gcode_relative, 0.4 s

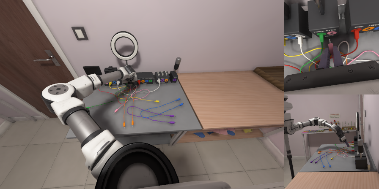R 872 38 876, 50 5 -86, 9 -100 0, 12. Base. Camera 249 -7 1411, 67 -6 -74, -9 -100 0

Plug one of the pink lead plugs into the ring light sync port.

G91 G1 X12.8 Y-1.7 Z-16.2 A0.0 B0.3 C-5.1 S0.0
